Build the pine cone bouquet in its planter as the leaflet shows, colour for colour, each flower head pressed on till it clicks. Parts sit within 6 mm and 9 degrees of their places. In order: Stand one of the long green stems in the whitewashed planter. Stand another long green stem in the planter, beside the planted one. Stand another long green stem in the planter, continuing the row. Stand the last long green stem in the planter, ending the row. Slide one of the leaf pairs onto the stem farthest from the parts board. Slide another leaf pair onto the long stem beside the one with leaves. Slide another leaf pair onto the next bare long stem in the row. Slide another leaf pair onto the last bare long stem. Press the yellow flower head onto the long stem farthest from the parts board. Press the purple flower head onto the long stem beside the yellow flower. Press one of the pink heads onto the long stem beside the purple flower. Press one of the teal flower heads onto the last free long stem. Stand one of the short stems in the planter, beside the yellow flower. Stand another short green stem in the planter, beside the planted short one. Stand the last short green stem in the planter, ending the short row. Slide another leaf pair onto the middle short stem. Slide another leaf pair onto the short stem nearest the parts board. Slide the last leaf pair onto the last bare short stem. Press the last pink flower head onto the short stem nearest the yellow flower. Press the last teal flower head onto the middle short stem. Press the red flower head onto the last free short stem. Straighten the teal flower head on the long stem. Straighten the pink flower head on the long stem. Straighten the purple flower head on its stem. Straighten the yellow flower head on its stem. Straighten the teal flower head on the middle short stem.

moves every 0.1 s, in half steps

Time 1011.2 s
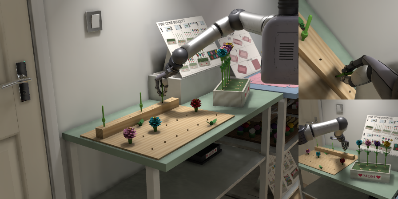C516 R511613676500600500423500563007t512527605i520545606m506548605r492535551e596534670

R526402486500498500500
R553396477500496500500e576466517
R581400470500496500500e606480522
R600410466500494500500t502506498
R612420468i499496498m499498499r500500499
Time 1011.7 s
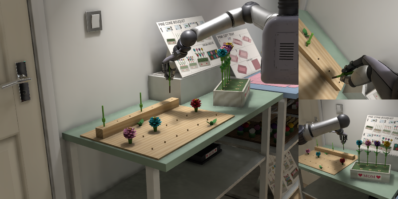C516 R522593672500600500421500562007t512528605i520545606m506548605r492535551e612528674

R617426471499494499500
R623434476499492499500
R626438482499492499500m500498499
R628444492500490497500
R630450498500490497500
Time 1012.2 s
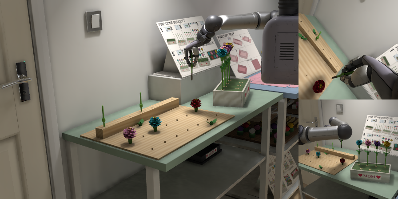C516 R547579669499600500418499558006t512528604i520545605m505548605r492535550e640540674

R631456510500488497500
R633462520500488497500e598620435
R634468534500488497500
R631476545500488497500
R628486558500486497500
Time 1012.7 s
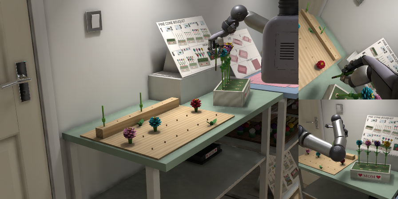C516 R574571674499600500414500550006t512528604i520545605m505548605r492535550e660564661

R621492568499486499500
R615502579499488499500
R608508589500488497500e522534461
R597518598501490499500e511522475
R588524606501490499500e504510490
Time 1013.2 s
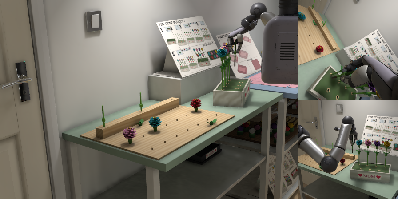C516 R597571690500600499409500542006t512528604i520545605m505548605r492535550e667574650

R575532611501490499500e499498501
R567538614501492499500e494488513
R556546617501492499500e489482525
R548552618501494499500e482478532
R536558616t502506499i499495499m500499500r500500499
